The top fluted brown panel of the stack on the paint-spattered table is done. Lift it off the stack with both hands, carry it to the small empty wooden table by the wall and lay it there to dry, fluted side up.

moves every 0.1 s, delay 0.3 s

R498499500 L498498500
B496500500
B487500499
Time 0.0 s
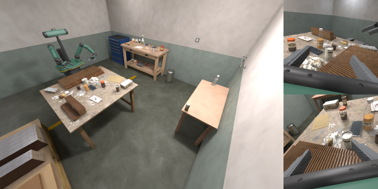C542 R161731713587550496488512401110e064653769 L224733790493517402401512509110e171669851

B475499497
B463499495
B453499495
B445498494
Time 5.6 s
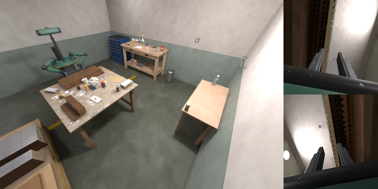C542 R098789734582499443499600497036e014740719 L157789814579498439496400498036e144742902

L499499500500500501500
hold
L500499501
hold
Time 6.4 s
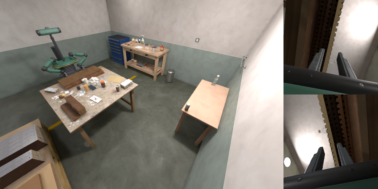C542 R098790733580500441500600500036e011744720 L157790814581500441500400500036e142745904

R499498501
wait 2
R505500495 L505500495
R512501490 L512501490
R519501486 L519502486
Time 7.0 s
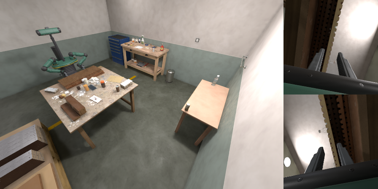C542 R098790734580500441500600500036e011744720 L157790814581500441500400500036e142745905

R522501484 L523501483499500500500
R522499483 L523500483
R521498484 L520499484
R516498488 L515498488
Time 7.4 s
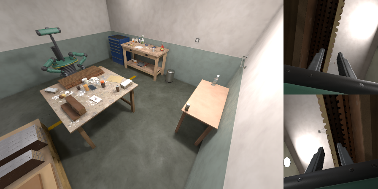C542 R104791729580500440500600500036e013743719 L163791810581500441500400500036e143745902

R510498492 L510498492
R504498497 L505498497
hold
hold
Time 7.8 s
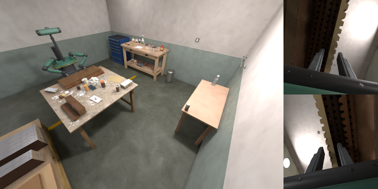C542 R112791723580500440500600500036e015742719 L172791803581499441500400501036e144744899

hold
R499499501500500500464 L499499500500500500464
hold
hold
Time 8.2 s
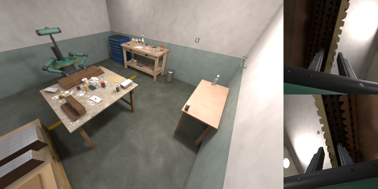C542 R113791722580500441500600500036e015741719 L173791803581500441500400501036e145744899

R499497500500500499500
hold
hold
R499497501 L498499502
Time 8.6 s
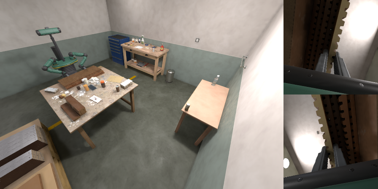C542 R113791722580500441500600500017e015742719 L173791803581500441500400500017e145744899

R495497504 L495499505
R490497507 L490499508
R484497512 L483498513
R481497514e497500500 L480498516
R480496515e495501500 L479498516
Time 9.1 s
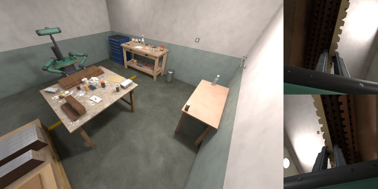C542 R112791723580500440500600500017e015742719 L172791803580500440500400500017e144744900

R482496514e494502500 L481498515
R486496511 L485498512
R491496508 L490498509
R495496504 L494498505
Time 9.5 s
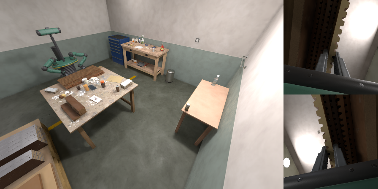C542 R104791729580500441500600500017e012743719 L164791809580500441500400500017e143745903

hold
hold
R499496501500500499516 L498498502500500500516
hold
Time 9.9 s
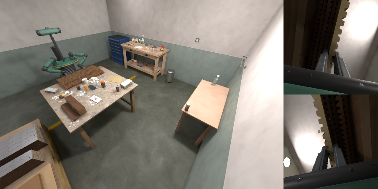C542 R102791730580500441500600500017e012744719 L161791811580500441500400500017e143746904

hold
hold
R501500500 L501499499
R506500496 L506499495
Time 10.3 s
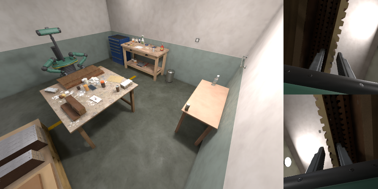C542 R102790731580499441501600500033e012743719 L161791811580500441500400500033e143746904

R512500490 L513498491
R519499485 L519498486e504495490
R523499483 L522499483e505494488
R520499485 L519500485
